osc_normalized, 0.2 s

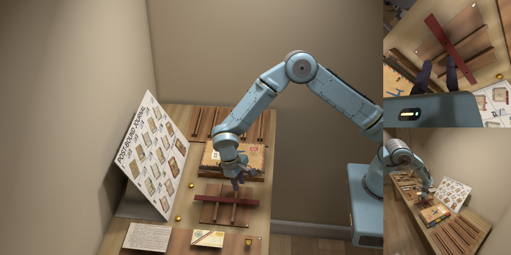R 566 79 80, -21 14 -97, 39 92 5, 31. Base. Camera 455 1250 1240, 17 -78 -61, -98 -17 -5

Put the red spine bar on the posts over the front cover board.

[0.145, 0.168, -0.015, -0.102, -0.270, 0.442, 0.14, 0.000, 0.000, 0.000]
